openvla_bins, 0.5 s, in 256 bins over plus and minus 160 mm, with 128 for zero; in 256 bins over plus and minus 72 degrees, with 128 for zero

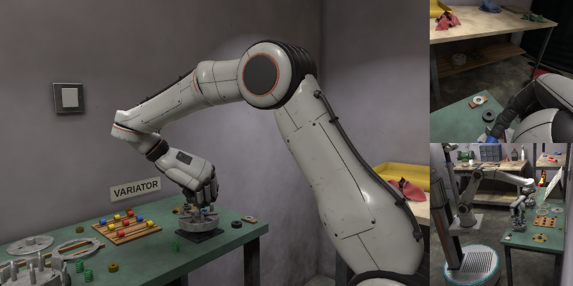R -42 169 876, 11 85 51, 97 1 -23, 0, tips 30 52 178, 30 84 176, 9 62 105, -14 56 94, -30 54 88. Camera 370, -3 -99 -14

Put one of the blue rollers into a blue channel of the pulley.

127 139 129 128 127 128 0 128 128 128 128 128 128 128 128 128 128 128 128 128 128 128
